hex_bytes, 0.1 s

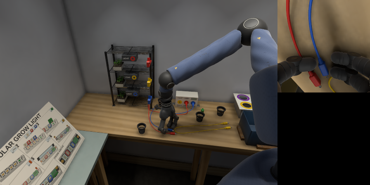R 141 817 814, 9 99 -9, 69 1 73, 24, tips 0 -24 159, 15 21 159, -15 23 160. Base. Camera 820, -3 55 84, 100 5 0

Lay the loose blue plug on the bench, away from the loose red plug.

7F17F4800800800800D2B800800800800800800800800800800800800
